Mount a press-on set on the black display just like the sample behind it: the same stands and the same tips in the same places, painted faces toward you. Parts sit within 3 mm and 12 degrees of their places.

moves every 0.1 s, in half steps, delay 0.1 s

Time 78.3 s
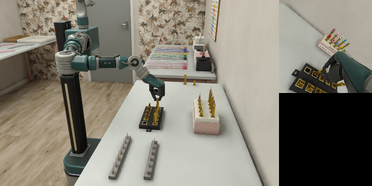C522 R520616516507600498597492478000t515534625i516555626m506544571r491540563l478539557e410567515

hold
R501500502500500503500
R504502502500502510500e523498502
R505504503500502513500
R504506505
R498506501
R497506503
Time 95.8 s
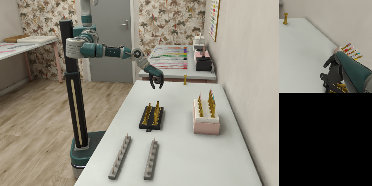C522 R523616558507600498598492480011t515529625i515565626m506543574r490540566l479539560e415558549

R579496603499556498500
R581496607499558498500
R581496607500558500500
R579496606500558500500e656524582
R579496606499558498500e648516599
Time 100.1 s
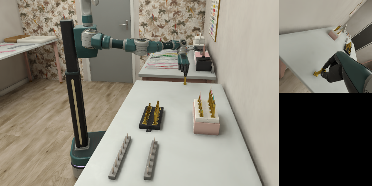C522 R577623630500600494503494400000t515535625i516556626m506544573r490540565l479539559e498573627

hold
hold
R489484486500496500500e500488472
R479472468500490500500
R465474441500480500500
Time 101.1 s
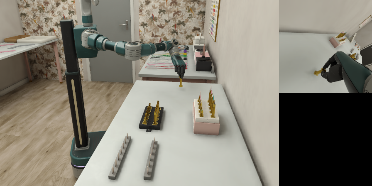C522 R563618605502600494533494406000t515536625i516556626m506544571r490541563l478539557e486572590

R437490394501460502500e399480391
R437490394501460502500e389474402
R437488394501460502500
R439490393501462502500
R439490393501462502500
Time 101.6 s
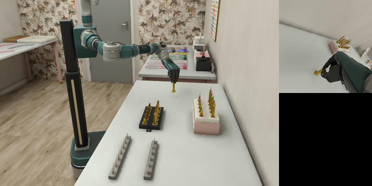C522 R548616576503600496565495424000t515536625i516556626m506544571r490541563l478539557e458567561

R439490393501462502500
R437490391501460502500
R437490391501460502500
R439490393501462502500
R440490394500462500500
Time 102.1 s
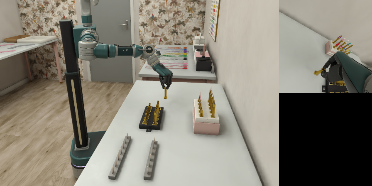C522 R532614547502600498587497451000t515536625i516556626m506544571r490541563l478539557e429560550

R446492405500466500500
R453498420500472500500e465496498
R467508447500480500500e483506498
R482518471500488500500
R492516491
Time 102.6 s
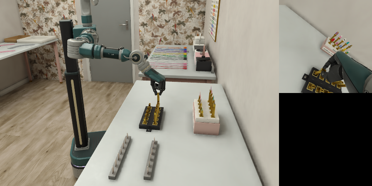C522 R521614527503600499597496474000t515536625i516556626m506544571r490541563l478539557e415558549

R496508501
hold
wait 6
R500498503
R501498504
hold
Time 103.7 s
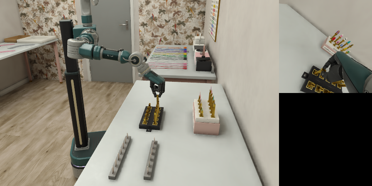C522 R520616526503600499597497476000t515536625i516556626m506544571r490541563l478539557e415558549

hold
hold
R498500501
R501502502500500503500
R507504502499502506500
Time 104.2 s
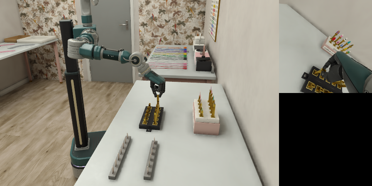C522 R521616526503600499597497475000t515536625i516556626m506544571r490541563l478539557e415558549

R510504502
R505504503500502503500
hold
R498500501
R497502500
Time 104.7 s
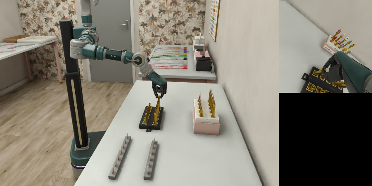C522 R522618526500600499597500474000t515536625i516556626m506544571r490541563l478539557e418559549

R497504503
R497504503
R497504503
R497504503
R497504503
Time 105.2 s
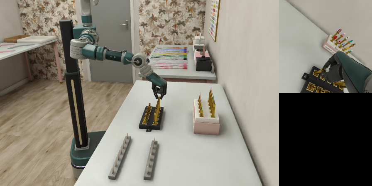C522 R522619526500600499597500474000t515536625i516556626m506544571r490541563l478539557e418559549

R497506503
R498506501
R500504503
hold
R497500503
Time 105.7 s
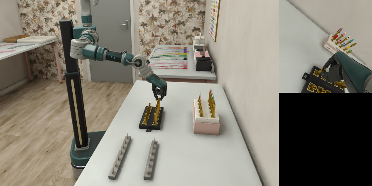C522 R522621526500600499597500474000t515536625i516556626m506544571r490541563l478539557e419559549

R497500503
hold
Rt501503499i500498499m500500499r500500499
Rt500501500i500499500r500500499
R497498503t500499500i500501500m500500501r500500501
R497496503t500498500i500501500m500500501r500500501
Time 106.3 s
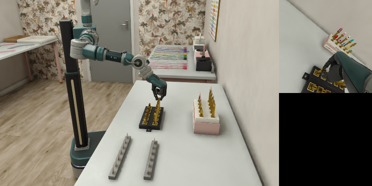C522 R522621526500600499597500474000t515536625i516557626m506544571r490541563l478539557e419559549

Rt500498500i500502500
R500494503t500497500i499503500
R500492503t500497500i499504500
R500482503t500499500m500500501r500500501l500500501
R498472501m500500502r500500502l500500502
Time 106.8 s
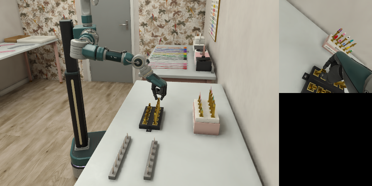C522 R522620526500600499597500474005t514532625i516560626m506544572r490541563l478539557e419559549

R497468503
R497472503
R498482501l501500501
hold
Rr500499501
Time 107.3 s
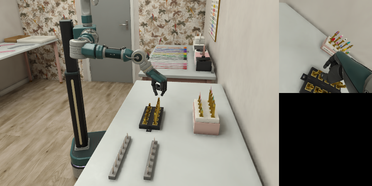C522 R522614526500600499597500474006t514532625i515561626m506544574r490541565l478539559e418558549

hold
B500499500
B499495498
B497488494
B495480489
B493472485
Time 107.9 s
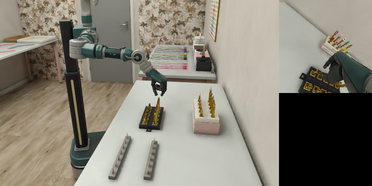C522 R521613524500600499596500474006t514532625i515561626m506544574r490540566l479539560e417558547

B492466482
B490461480
R498498504 B489458478
B489457478
B490457478
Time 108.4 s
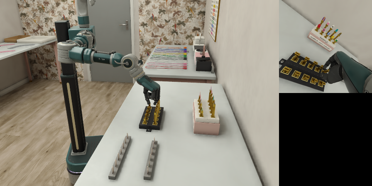C522 R509614496500600499594500467006t514532625i515561626m506544574r490540566l479539560e407558527

B490459479
B490463480
B492468483
B494475486
B496482491
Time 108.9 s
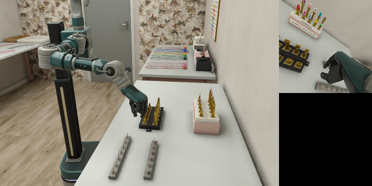C522 R493614467500600499592500460006t514532625i515561626m506544574r490540566l479539560e394558505

B498491495
B499495498
B500493496
B501485492
B501477487
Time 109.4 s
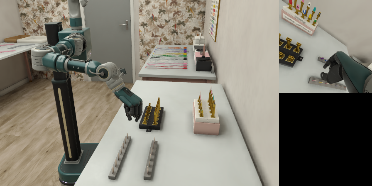C522 R489613459500600499591500458006t514532625i515561626m506544574r490540566l479539560e390558499

B500469483
B500463480
B501459478
B501457477
B500456476
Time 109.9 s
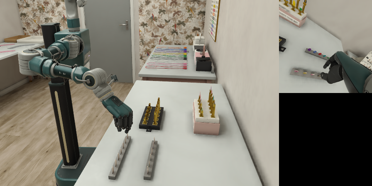C522 R478614436500600499588500453006t514532625i515561626m506544574r490540566l479539560e382558483

B500457477
B500460478
B501464480
B501469483
B501476487
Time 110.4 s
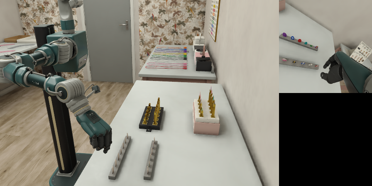C522 R462614407500600499584500446006t514532625i515561626m506544574r490540566l479539560e370558462

B500484491
B500492495
hold
hold
hold
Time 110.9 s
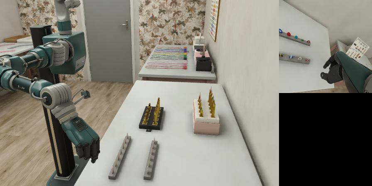C522 R455614397500600499582500443006t514532625i515561626m506544574r490540566l479539560e365558454

hold
hold
hold
hold
R501496504
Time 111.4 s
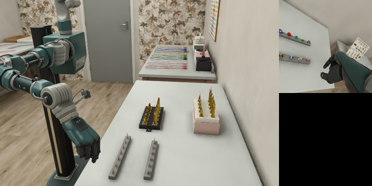C522 R456614398500600499582500443006t514532625i515561626m506544574r490540566l479539560e365558455

R514492514500498500500
R536488528499494498500
R563496546499488498500
R583508561500484497500
R595516570500482497500
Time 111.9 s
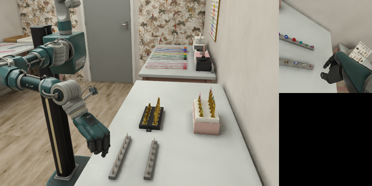C522 R465613404500600499585499448006t514532625i515561626m506544574r490540566l479539560e368559453

R599518571500482497500
R600518573500482497500
R599516571500482497500
R596516571500482497500
R591516568499484496500
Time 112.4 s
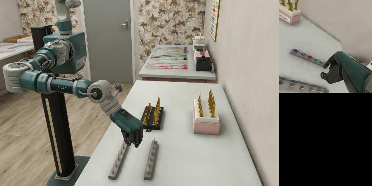C522 R492618422502600499593497463006t514532625i515561626m506544574r490540566l479539560e386563451

R579518559499486496500
R565518548499488498500
R538522531500492500500
R515524516e518506503
R502516506e504500502
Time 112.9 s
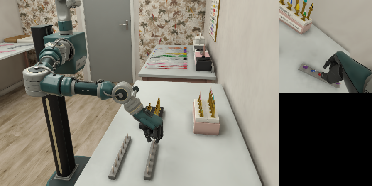C522 R509623434504600499596496473006t514532625i515561626m506544574r490540566l479539560e401568452

R500504503500500497500e503500500
hold
hold
hold
R493500495
R488502489499500498500
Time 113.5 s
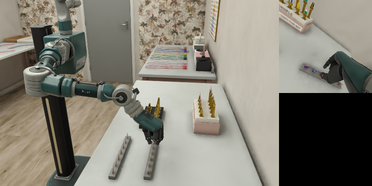C522 R509625434505600500596495473006t514532625i515561626m506544574r490540566l479539560e402568452

R487504487
R491504492499500498500
R496502498499500498500
hold
hold
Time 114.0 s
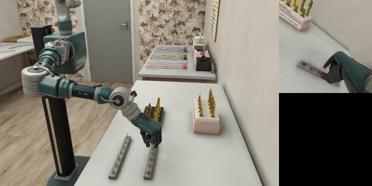C522 R507626431506600499596494473006t514532625i515561626m506544574r490540566l479539560e400568451

hold
R498510501t501507500i501493500
R498522501
R500526503t500507499i501493499
R500520503t500506499i501494499
R497510503t500504499r500500499l500500499
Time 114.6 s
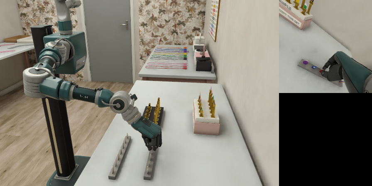C522 R508631431506600499596494473000t515539625i516554626m506544574r490540566l479539560e401569452

R497504503m500500498r500501498l500500498
hold
Ri500497499m500500497r500501498l500500498
Rr500500498
hold
R500496503
R498474504
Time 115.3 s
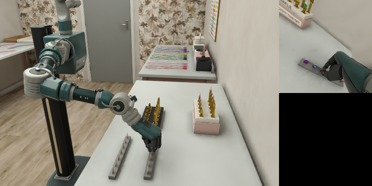C522 R508632431506600499596494473000t515540625i516553626m506544571r490541563l478539557e401569452

R500448510
R501420533
R501412561
R502424591
R503446611
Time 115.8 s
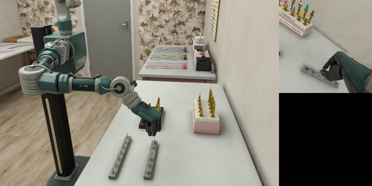C522 R508615439506600498596494473000t515539625i516554626m506544571r490540563l478539557e399566451

R503466624e510490500
R502482630502500499500
R501494631
R501502631
R502506630
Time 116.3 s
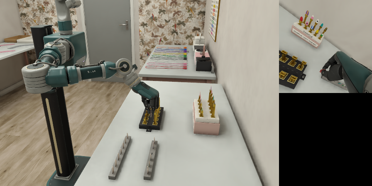C522 R508610472507600498596493472000t515539625i516554626m506544571r490540563l478539557e402565452

R502510630e560508513
R501514628e565508517
R499514629
R501516628
R500516624
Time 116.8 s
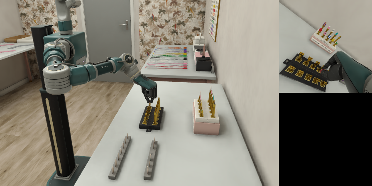C522 R509613505506600498596493472000t515539625i516554626m506544571r490540563l478539557e418568456

R500516608501498502500e576514539
R499516588
R500520557
R498524530
R498518510
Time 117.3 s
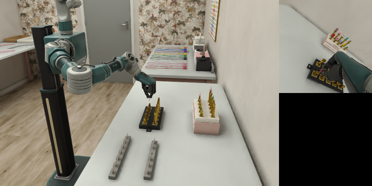C522 R510618528506600499596494473000t515539625i516554626m506544571r490540563l478539557e436572465

R498506504502500499500
hold
hold
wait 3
R498502501497502497500
R498504501494504492500
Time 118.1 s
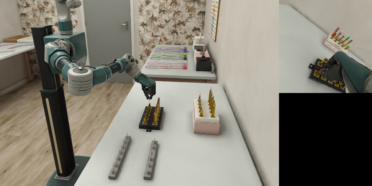C522 R510620528506600499596494473000t515539625i516554626m506544571r490540563l478539557e436574465

R498506504494504492500
R498506504
R500506503
R498506501
R498506501
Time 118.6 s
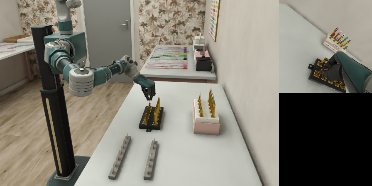C522 R510622528510599496595489471000t515539625i516554626m506544571r490540563l478539557e437575466

R498504501
R498504501
R497506503
hold
hold
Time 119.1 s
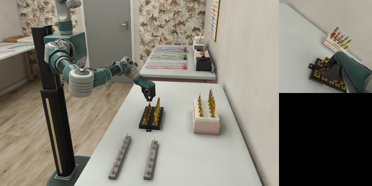C522 R510623528510599496595489471000t515539625i516554626m506544571r490540563l478539557e437576466

hold
Rt500501499i500498499
R500498503t501500500i500499500
R500496503t500499500i500501500
Rt500498500i500502500
R498496501t500498500i500503500
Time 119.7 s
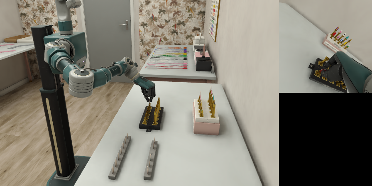C522 R510623528510599496595489471000t515538625i516554626m506544570r490540563l478539557e437576466

R498492501t500497500i500504500
R496474495t500495500i499506500m500500501r500500501l500500501
R490458485m500500502r500500502l500500502
R478462451m500500502e449474466
R463482417501500502500m500500502r500500502e414470451
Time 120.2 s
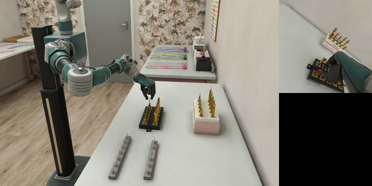C522 R509618526510599496595489471004t515533625i516560626m506544571r490540564l478539558e436574465

R455498394l501500501
R453506389501498502500m500500501
R453510389500498503500
R455512390500498503500
R455512390
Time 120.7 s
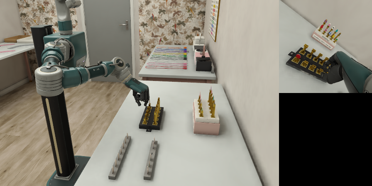C522 R498618499509600497595491471005t515532625i515561626m506544574r490540566l479539559e408568453

R453510389501500502500
R453510389503500503500
R455510394
R461512408
R469514427498500501500
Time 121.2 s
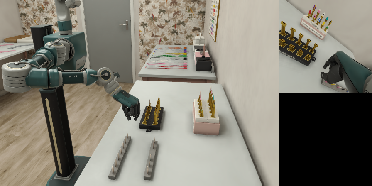C522 R487621470507600499596493472006t515532625i515561626m506544574r490540566l479539559e382563451

R480522457
R490524482
R496516495500500500500
hold
hold
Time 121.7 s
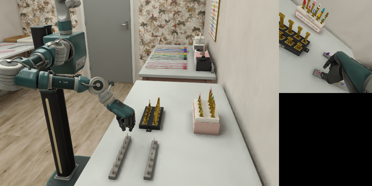C522 R482626459506600498596494472006t515532625i515561626m506544574r490540566l479539559e376561452

hold
hold
R500516503t500506500i501494500
R500532500
R500534500500500503500i501493500
R498524501t500505500i501493499
